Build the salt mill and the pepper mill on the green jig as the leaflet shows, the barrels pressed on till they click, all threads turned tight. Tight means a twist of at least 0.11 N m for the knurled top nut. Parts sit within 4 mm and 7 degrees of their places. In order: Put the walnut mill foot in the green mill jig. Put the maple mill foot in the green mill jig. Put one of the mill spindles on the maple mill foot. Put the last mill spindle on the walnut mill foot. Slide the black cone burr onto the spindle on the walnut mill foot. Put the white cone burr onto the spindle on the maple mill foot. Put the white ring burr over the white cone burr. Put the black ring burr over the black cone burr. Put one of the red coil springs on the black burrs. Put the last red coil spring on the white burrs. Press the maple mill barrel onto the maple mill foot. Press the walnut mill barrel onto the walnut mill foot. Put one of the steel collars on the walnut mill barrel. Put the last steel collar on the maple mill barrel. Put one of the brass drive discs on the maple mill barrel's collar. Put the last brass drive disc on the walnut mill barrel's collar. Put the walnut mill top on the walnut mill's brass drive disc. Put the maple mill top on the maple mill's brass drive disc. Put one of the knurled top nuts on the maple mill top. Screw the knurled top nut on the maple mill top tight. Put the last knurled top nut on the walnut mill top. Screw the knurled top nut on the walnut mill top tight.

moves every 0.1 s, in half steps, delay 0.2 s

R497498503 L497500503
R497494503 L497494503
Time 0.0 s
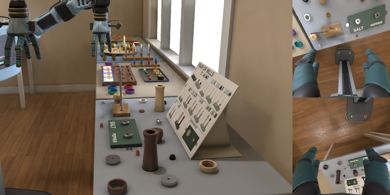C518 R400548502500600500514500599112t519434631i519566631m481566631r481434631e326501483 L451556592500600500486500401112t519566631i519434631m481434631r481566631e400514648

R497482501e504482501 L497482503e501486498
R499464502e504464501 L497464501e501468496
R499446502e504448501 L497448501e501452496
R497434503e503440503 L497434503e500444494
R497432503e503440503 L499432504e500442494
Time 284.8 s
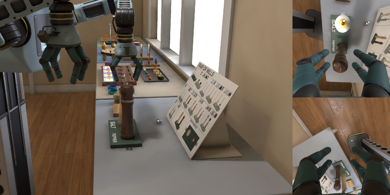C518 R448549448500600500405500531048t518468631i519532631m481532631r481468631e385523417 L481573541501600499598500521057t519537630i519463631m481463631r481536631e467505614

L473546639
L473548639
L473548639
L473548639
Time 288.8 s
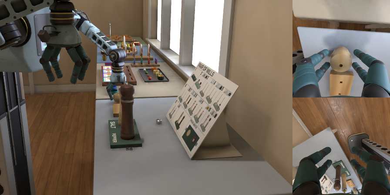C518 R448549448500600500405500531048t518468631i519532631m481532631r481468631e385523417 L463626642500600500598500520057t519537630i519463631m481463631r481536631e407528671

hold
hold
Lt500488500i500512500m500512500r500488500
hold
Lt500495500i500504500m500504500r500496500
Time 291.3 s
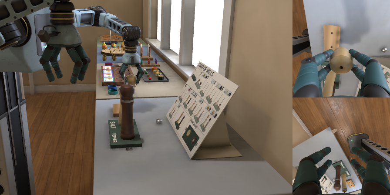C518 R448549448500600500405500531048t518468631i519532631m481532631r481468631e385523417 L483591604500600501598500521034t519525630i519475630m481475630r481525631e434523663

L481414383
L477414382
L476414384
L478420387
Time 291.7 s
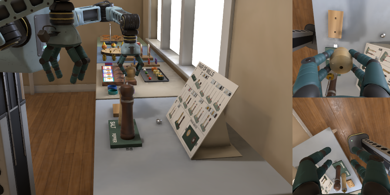C518 R448549448500600500405500531048t518468631i519532631m481532631r481468631e385524417 L483577585500600501598500521034t519525630i519475630m481475630r481525631e447517654

L478428393
L480448411
L485476433
L490498461
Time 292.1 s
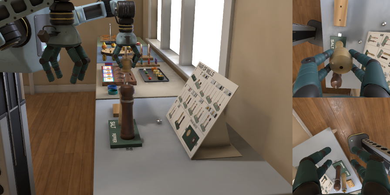C518 R448549448500600500405500531048t518468631i519532631m481532631r481468631e385524417 L480565567500600501598500521034t519525630i519475630m481475630r481525631e457510641

L496510482
L498510495
hold
hold
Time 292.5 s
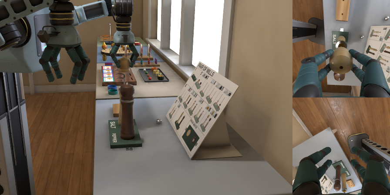C518 R448549448500600500405500531048t518468631i519532631m481532631r481468631e385524417 L478564560500600501598500521034t519525630i519475630m481475630r481525631e461508634

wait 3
L499500504
hold
L498500506
hold
hold
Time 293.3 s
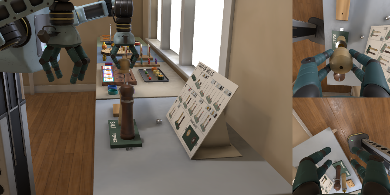C518 R448549448500600500405500531048t518468631i519532631m481532631r481468631e385524417 L478564560500600501598500521034t519525630i519475630m481475630r481525631e462509634

hold
hold
L497502501t499487497i501522493m501522493r501477492
L497506501t499487496
L497510501i501523492m501522492
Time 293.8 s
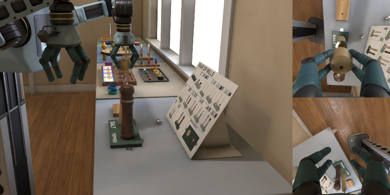C518 R448549448500600500405500531048t518468631i519532631m481532631r481468631e385524417 L478564560500600501598500521034t519525630i519475630m481475630r481525631e461509634

L497512501
L497514503
L497514503
L497514503
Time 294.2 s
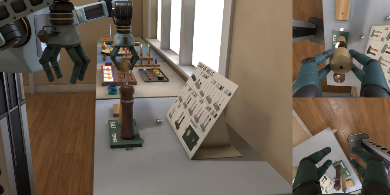C518 R448549448500600500405500531048t518468631i519532631m481532631r481468631e385524417 L478566560500600501598500521034t519525630i519475630m481475630r481525631e462510634

L497514501
L497514501
L497514501498500499500
L499514502e500500500
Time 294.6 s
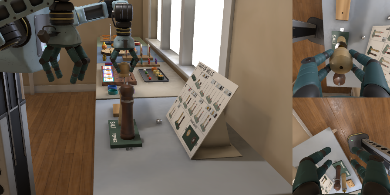C518 R448549448500600500405500531048t518468631i519532631m481532631r481468631e385524417 L478569560500600501598500521034t519525630i519475630m481475630r481525631e462511634

L499514504
L499510504
hold
L497502501
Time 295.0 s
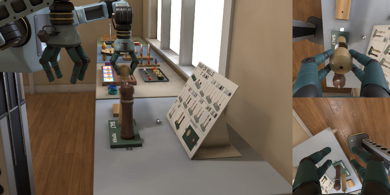C518 R448549448500600500405500531048t518468631i519532631m481532631r481468631e385523417 L478571560500600500598500521034t519525630i519475630m481475630r481525631e462511635

hold
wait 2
L499510502
L499520502
L499536504
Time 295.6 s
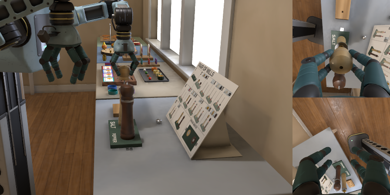C518 R448549448500600500405500531048t518468631i519532631m481532631r481468631e385523417 L478572560500600500598500521034t519525630i519475630m481475630r481525631e462511635

L497546503
L497546503
L497536501
L497526503
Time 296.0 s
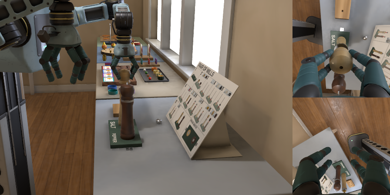C518 R448549448500600500405500531048t518468631i519533631m481532631r481468631e385523417 L478577560500600500598500521034t519525630i519475630m481475630r481525631e462513634

L499516502
hold
hold
hold
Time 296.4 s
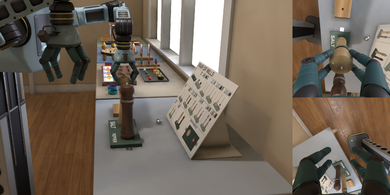C518 R448549448500600500405500531048t518468631i519532631m481532631r481468631e385523417 L478582560500600500598500521034t519525630i519475630m481475630r481525631e463516634

L497500503
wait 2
Lt500493499i500512497m500512497r500488497
Lt500499500i500499500m500499500r500501500
Lt500502500i500498500m500498500r500502500
Lt500504500i500496500m500496500r500504500
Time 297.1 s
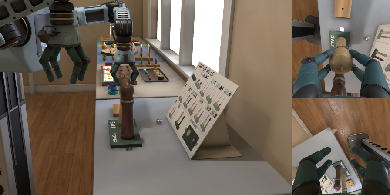C518 R448549448500600500405500531048t518468631i519532631m481532631r481468631e385523417 L478583560500600500598500521034t519525630i519474631m481475630r481526631e463516634

Lt500508500i500493500m500493500r500508500
Lt500509500i500492500m500492500r500508500
Lt500506500i500494500m500494500
Li500497500r500502500
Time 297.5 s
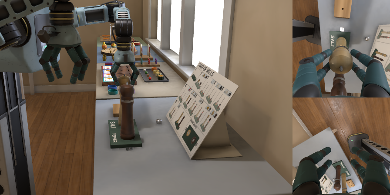C518 R448549448500600500405500531048t518468631i519532631m481532631r481468631e385523417 L478583560500600500598500521046t519531630i519469631m481469631r481531631e463516634

L497496501
L497488501t500500501
L497474501
L499458502
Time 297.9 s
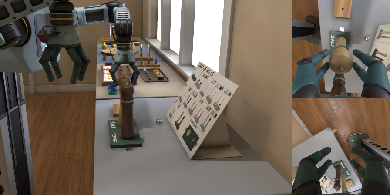C518 R448549448500600500405500531048t518468631i519532631m481532631r481468631e385523417 L478582560500600500598500521054t519535630i519465631m481465631r481535631e463516634

L499444502
L499438502
L497444501
L497454501
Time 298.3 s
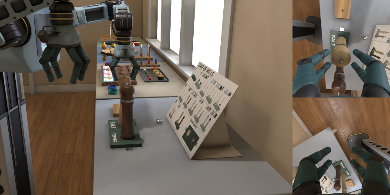C518 R448549448500600500405500531048t518468631i519532631m481532631r481468631e385523417 L478576560500600500598500521054t519535631i519465631m481465631r481535631e462514635

L497470501
hold
hold
hold
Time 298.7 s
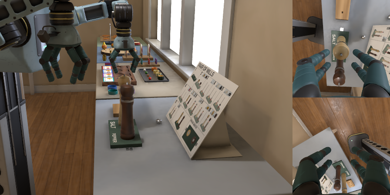C518 R448549448500600500405500531048t518468631i519533631m481532631r481468631e385523417 L478569560500600500598500521054t519535631i519465631m481465631r481535631e462511635

hold
L502492501t500495500i500505501m500505501r500495501
L508484496500504500500
L520470492500508500500t500495499i500505500r500495500
L527460488500512500500t500495500i500505500m500505500r500495500
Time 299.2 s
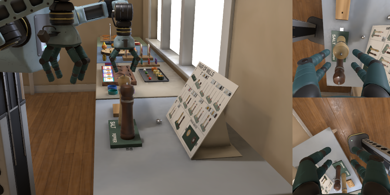C518 R448549448500600500405500531048t518468631i519533631m481532631r481468631e385523417 L478568560500600500598500521050t519533631i519467631m481467631r481533631e462510635

L527462488500512500500t500499500i500502500m500502500r500498500
L520470490500510500500t500491498i500514497m500514497r500486497
L512482496t500498500i500503500m500503500r500498500
Lt500490498i500515496m500515496r500485496
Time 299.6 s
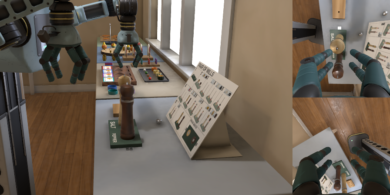C518 R448549448500600500405500531048t518468631i519532631m481532631r481468631e385523417 L483562558499600500599501515040t519528631i519472631m481471631r481528631e463509632

Lt500502501i500496501m500497501r500504501
hold
hold
B502504500
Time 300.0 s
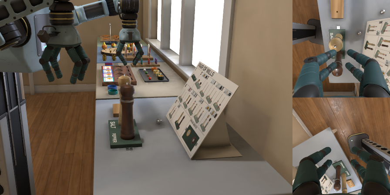C518 R448549448500600500405500531048t518468631i519532631m481532631r481468631e385523417 L484561557500600500599500513027t519523630i519480630m481480630r481520630e463508631

B508515499
B515529498
B520538498
B521541498
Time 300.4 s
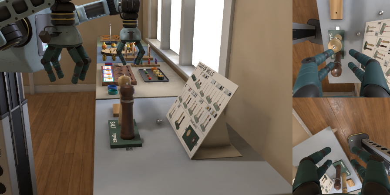C518 R450549450500600501405500531048t518468631i519532631m481532631r481468631e387523419 L486560559500600501599500513035t519526631i519474631m481475631r481526631e465508633

B518536499
B512524499
hold
hold
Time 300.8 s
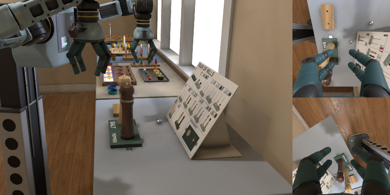C518 R462549469499600499405500531048t518468631i519532631m481532631r481468631e396523435 L498561578499600499599501512036t519526631i519474631m481475631r481526631e475508649

hold
hold
hold
hold
